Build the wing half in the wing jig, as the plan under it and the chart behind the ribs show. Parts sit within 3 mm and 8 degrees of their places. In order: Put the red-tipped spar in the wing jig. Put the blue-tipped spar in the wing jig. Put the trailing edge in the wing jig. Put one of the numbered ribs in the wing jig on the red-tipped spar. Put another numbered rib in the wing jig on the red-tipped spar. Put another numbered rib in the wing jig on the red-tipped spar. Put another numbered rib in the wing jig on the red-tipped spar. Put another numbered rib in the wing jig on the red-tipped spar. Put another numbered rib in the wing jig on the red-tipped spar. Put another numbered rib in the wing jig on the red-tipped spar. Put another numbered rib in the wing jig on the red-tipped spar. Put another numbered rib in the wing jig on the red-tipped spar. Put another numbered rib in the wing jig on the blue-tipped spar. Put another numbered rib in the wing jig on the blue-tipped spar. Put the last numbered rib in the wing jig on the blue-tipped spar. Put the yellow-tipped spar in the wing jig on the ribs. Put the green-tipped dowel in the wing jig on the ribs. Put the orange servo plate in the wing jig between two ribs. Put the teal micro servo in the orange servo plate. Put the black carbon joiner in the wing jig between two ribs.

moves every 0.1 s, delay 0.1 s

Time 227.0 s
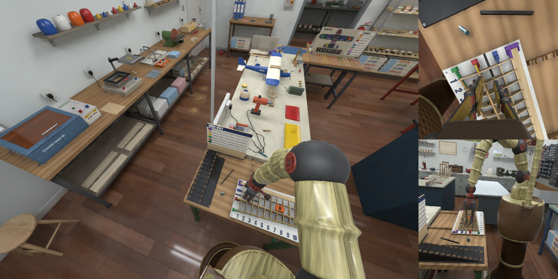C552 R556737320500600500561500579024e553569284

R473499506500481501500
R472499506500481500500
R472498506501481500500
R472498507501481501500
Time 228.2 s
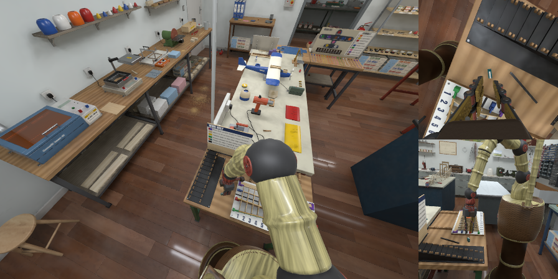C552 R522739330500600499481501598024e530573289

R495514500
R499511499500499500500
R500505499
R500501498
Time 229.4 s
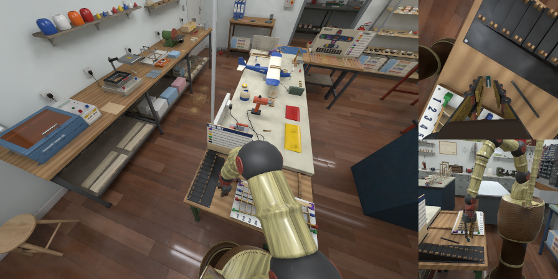C552 R520748330500600499478501598024e528581294

R500505499
R500501499501499500500
hold
hold
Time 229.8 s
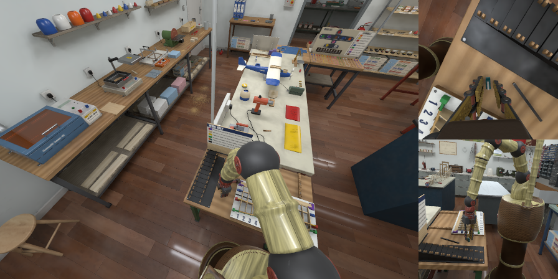C552 R520750330500600500477500597024e528582294

R500498499500500500476
hold
hold
hold
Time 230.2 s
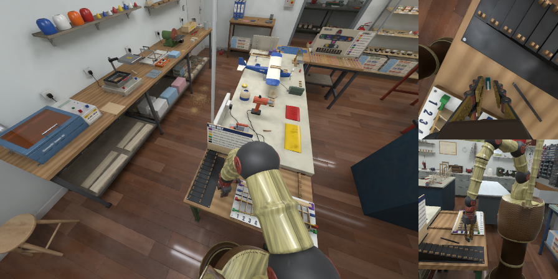C552 R520750330500600500477500597023e527582294

hold
hold
hold
hold
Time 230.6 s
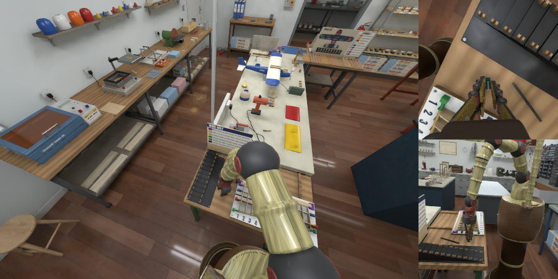C552 R520750330500600500477500597011e527582294

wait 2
R501492498
R501486498
R500481499
R501480498500501500500
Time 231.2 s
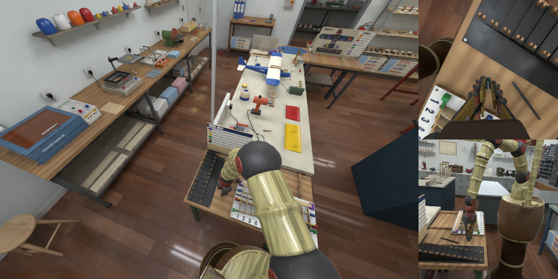C552 R520748330500600500477500597011e528580293

R505476498500503500500
R510473496500507500500
R518480494500512500500
R525489492500516500500
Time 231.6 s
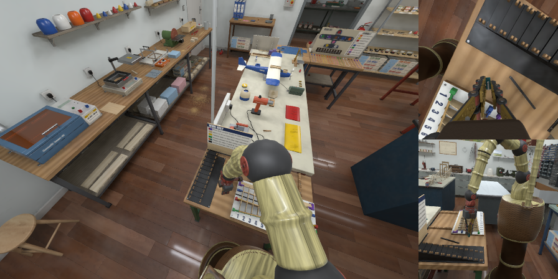C552 R522738330500600500482500598011e530573288

R528496491499519500500
R529497492500520500500
R529499491500520500500
R529499490500520500500
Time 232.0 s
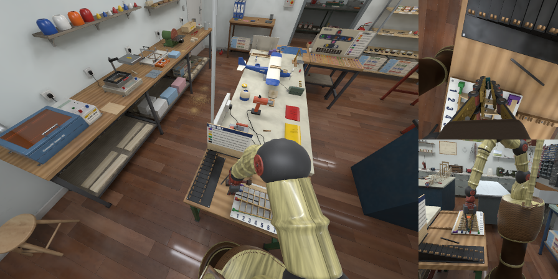C552 R534736327499600500511500599011e539570286

R529498491500520499500
R529497491500519499500
R529497491500519500500
R529498491500520500500
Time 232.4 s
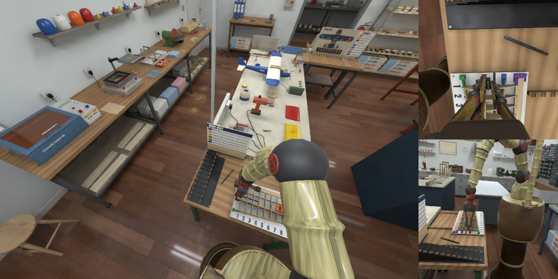C552 R545736324499600500536500593011e545569285

R529499491500520499500
R529498490499520499500
R529498490499520500500
R529498491500519500500
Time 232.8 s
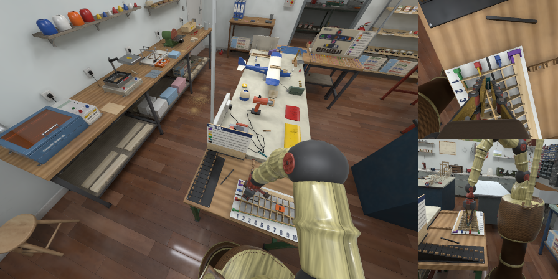C552 R558736320499600499564501577011e555568283

R529498491500519499500
R529498491500520499500
R529498491500520499500
R529498491500520500500
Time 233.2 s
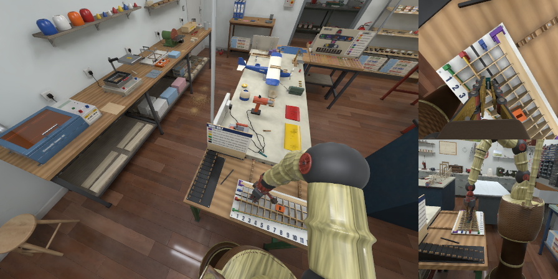C552 R569736317499600500581501559011e560568282

R529497491500519500500
R529498491500520500500
R529498491500520499500
R529498491500520499500
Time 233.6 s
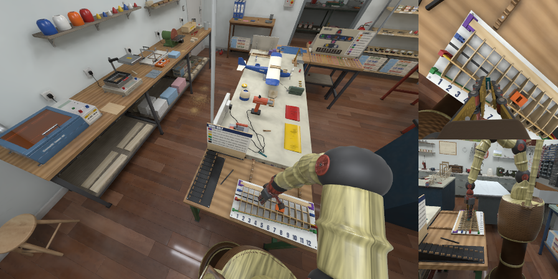C552 R580735314499600500594501533011e568568279

R529498491500519499500
R529498490499519500500
R529498490499520500500
R529498491500520499500
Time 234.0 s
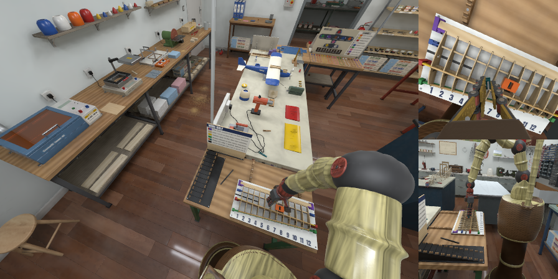C552 R592735310499600500600501505011e576568276

R529498491500519499500
R528499491500519499500
R523503493500516500500
R517507494500512500500
